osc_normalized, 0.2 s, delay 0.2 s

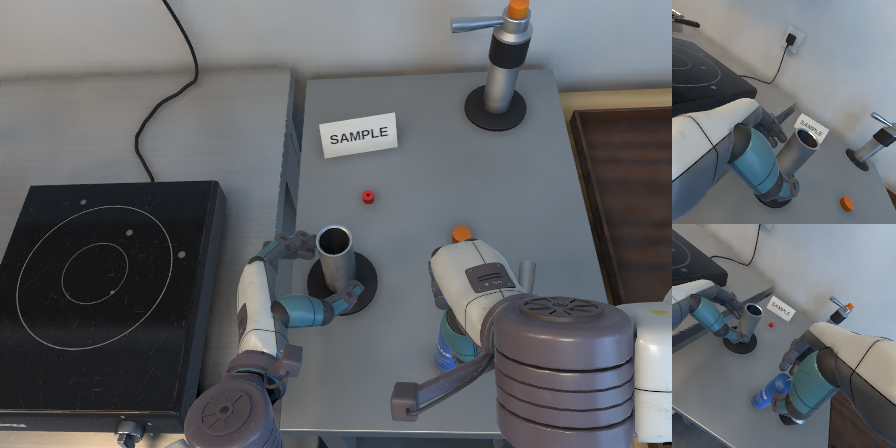R 694 211 128, 0 0 -100, 100 8 0, 42, tips 22 28 153, 30 89 154, 6 90 154. L 795 358 71, 57 -65 -50, -76 -65 0, 65, tips 21 -16 153, 30 -100 154, 6 -102 155. Camera 488 292 703, 51 7 -86, -1 -100 -9

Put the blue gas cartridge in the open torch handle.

[0.000, 0.000, 0.000, 0.000, 0.000, 0.000, 0.25, 0.000, 0.000, 0.000, 0.000, 0.000, 0.000, 0.000, 0.000, 0.000, 0.003, -0.007, -0.011, 0.000, 0.000, 0.000, -0.09, 0.000, 0.000, 0.000, 0.000, -0.009, 0.000, 0.000, 0.000, 0.000]
